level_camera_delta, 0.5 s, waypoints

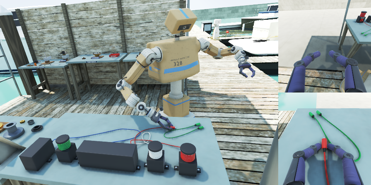R 151 689 932, 78 58 -24, -30 0 -95, 16, tips 0 -18 146, 0 15 146. L 807 494 1243, -9 47 -88, -99 1 11, 23, tips 0 20 146, 0 -19 146. Base. Camera 1562, -3 41 91, 100 8 0

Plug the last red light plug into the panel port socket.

R499502499500501500484t500534481i500456469 L500500500500500500499t500499501i500500500 B500500500
